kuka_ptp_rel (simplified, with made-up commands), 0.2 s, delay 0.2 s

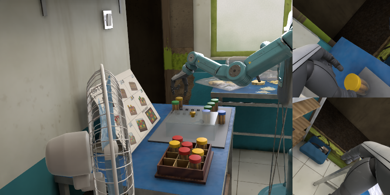R joints -26 42 16 144 32 -76 26, 316 -332 869, -6 0 -100, 100 0 -6, 96, tips 15 -12 123, 21 106 124, 4 106 125. L joints 57 2 -39 64 12 -72 31, 648 63 877, 0 0 -100, -100 8 0, 33, tips 15 -14 125, 15 -79 126, 6 -43 74. Torso joints 308. Base. Camera 161 1509 1300, 41 -87 -28, -91 -41 -6

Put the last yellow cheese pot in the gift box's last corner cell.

L: PTP_REL {A1 -0.28, A2 -0.12, A3 -0.08, A4 -0.80, A5 -0.20, A6 0.96, A7 0.02}
L: GRIP(21.3)
L: SET_thumb({thumb_x 0.1, thumb_y -2.8, thumb_z 0.1})
L: SET_index({index_x 0.0, index_y 4.0, index_z 0.0})
